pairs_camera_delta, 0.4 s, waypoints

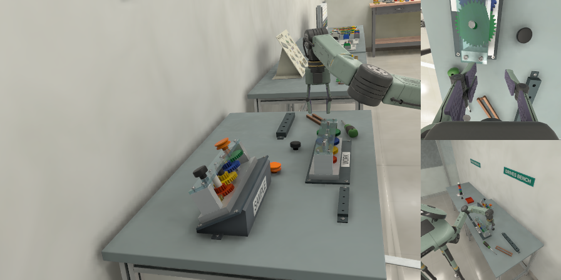R 389 -116 1560, 12 94 32, -97 4 25, 50. Base. Camera 568, -11 -94 -32

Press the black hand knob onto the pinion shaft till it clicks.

position x=-78 y=+42 z=-22 rotation rx=+0.4 ry=+3.8 rz=+1.7
